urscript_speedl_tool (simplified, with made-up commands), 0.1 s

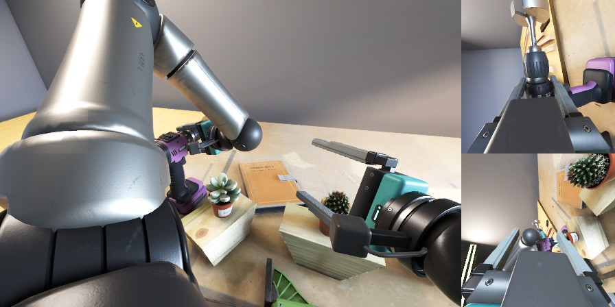R 132 192 263, -26 25 93, -21 93 -31, 80. L -131 262 517, -71 35 61, 30 94 -18, 51. Camera 478, 0 52 86, 100 0 0

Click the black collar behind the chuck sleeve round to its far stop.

right: speedl(in_tool([0.000, 0.000, 0.000, 0.00, 0.00, 0.00]), a=5)
right: rq_move(0)
left: speedl(in_tool([-0.001, -0.002, 0.000, -0.14, 0.05, 0.01]), a=5)
left: rq_move(123)
